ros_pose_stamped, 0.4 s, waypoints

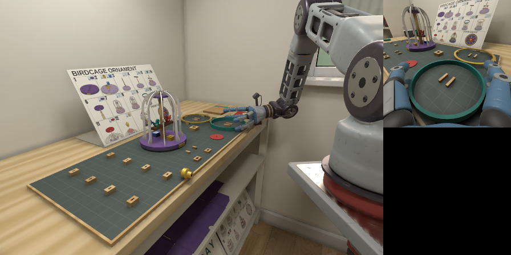R 430 -557 838, 99 5 -16, 5 -100 0, 126, tips 19 -80 143, 18 79 144, -18 83 141, -18 -83 141. Base. Camera 641 311 1105, -4 -94 -33, -100 5 -2
pose: {position: {x: 0.4303, y: -0.5570, z: 0.8382}, orientation: {x: -0.761, y: -0.019, z: -0.649, w: 0.017}}
gripper: {position: 0.1261}
thumb: {thumb_x: 0.0187, thumb_y: -0.0803, thumb_z: 0.1428}
index: {index_x: 0.0184, index_y: 0.0785, index_z: 0.1437}
middle: {middle_x: -0.0184, middle_y: 0.0825, middle_z: 0.1415}
ring: {ring_x: -0.0184, ring_y: -0.0830, ring_z: 0.1414}
base: {forward: 0.0000, left: 0.0000, turn_left: 0.000}

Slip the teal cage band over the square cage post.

pose: {position: {x: 0.4303, y: -0.5570, z: 0.8412}, orientation: {x: -0.761, y: -0.019, z: -0.649, w: 0.017}}
thumb: {thumb_x: 0.0187, thumb_y: -0.0815, thumb_z: 0.1424}
index: {index_x: 0.0184, index_y: 0.0808, index_z: 0.1426}
middle: {middle_x: -0.0184, middle_y: 0.0794, middle_z: 0.1438}
ring: {ring_x: -0.0184, ring_y: -0.0793, ring_z: 0.1437}
base: {forward: 0.0000, left: -0.0001, turn_left: 0.000}
